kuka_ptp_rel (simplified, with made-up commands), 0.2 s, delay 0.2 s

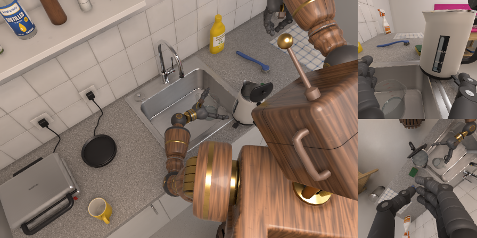R joints 111 -23 3 9 -112 -65, 666 43 1461, 0 0 -100, 0 100 0, 0, tips 0 -12 145, 23 4 147, 0 5 147, -23 4 147. L joints 8 20 74 103 -55 -7, 626 228 1005, 63 -76 -18, -78 -62 -8, 126, tips 0 91 135, 23 -89 137, 0 -89 137, -23 -89 137. Torso joints 936. Camera -159 215 2133, 51 15 -85, 15 -99 -8

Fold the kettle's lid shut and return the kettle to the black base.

R: PTP_REL {A1 3.88, A2 0.06, A3 -6.97, A4 1.35, A5 3.45, A6 -0.45}
R: SET_thumb({thumb_x 0.0, thumb_y 4.0, thumb_z -3.7})
R: SET_index({index_x 0.0, index_y -3.9, index_z -2.0})
R: SET_middle({middle_x 0.0, middle_y -4.2, middle_z -1.7})
R: SET_ring({ring_x 0.0, ring_y -3.9, ring_z -2.0})
L: PTP_REL {A1 -2.97, A2 -2.77, A3 4.00, A4 2.49, A5 1.19, A6 -0.43}
